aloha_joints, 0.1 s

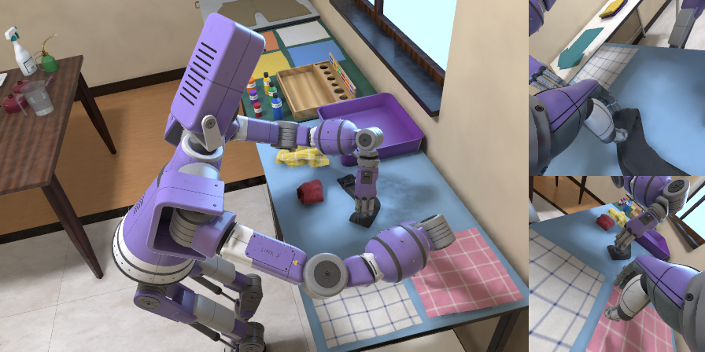R joints 93 25 -58 55 96 -83 -78, 585 -108 854, 0 0 -100, -17 99 0, 48, tips 15 15 124, 21 78 126, 4 79 125, -12 79 122. L joints 76 28 -43 81 77 -93 -69, 512 118 828, 3 12 -99, 26 96 13, 40, tips 15 -20 124, 21 -74 126, 4 -75 126, -13 -75 121. Torso joints 405. Base. Camera 302 -881 1876, -6 75 -66, 99 -3 -13
[1.320, 0.492, -0.748, 1.411, 1.348, -1.626, -1.205, 0.41, 0.015, -0.020, 0.124, 0.021, -0.074, 0.126, 0.004, -0.075, 0.126, -0.013, -0.075, 0.121, 1.617, 0.431, -1.020, 0.964, 1.670, -1.455, -1.356, 0.50, 0.015, 0.015, 0.124, 0.021, 0.078, 0.126, 0.004, 0.079, 0.125, -0.012, 0.079, 0.122, 0.405, 0.000, 0.000, 0.000]

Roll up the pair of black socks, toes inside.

[1.338, 0.476, -0.794, 1.439, 1.329, -1.662, -1.284, 0.41, 0.015, -0.020, 0.125, 0.021, -0.074, 0.126, 0.004, -0.075, 0.126, -0.013, -0.074, 0.121, 1.617, 0.431, -1.020, 0.964, 1.671, -1.455, -1.356, 0.50, 0.015, 0.015, 0.124, 0.021, 0.078, 0.126, 0.004, 0.079, 0.125, -0.012, 0.079, 0.122, 0.405, 0.000, 0.000, 0.000]
